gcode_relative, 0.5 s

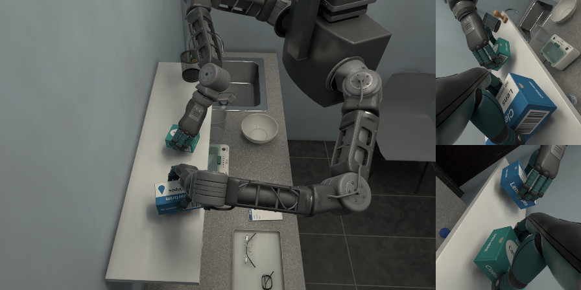R 545 85 56, 37 -28 -88, 59 81 -1, 64, tips 16 5 125, 21 84 125, 4 84 125, -13 83 122. L 620 283 70, 44 -13 -89, 27 96 -1, 64, tips 16 -4 125, 21 -84 126, 4 -83 125, -13 -83 122. Base. Camera 709 772 867, -24 -59 -77, -93 38 0

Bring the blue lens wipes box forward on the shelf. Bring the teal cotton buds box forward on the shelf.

T1 G91 G1 X30.5 Y105.7 Z-16.0 A0.3 B0.1 C12.0 S49.7
T2 G91 G1 X33.0 Y73.9 Z-17.7 A0.3 B-0.3 C-10.4 S49.6
T2 M100 (thumb) -1.3 0.0 0.0
T2 M100 (ring) 0.9 0.9 -0.8
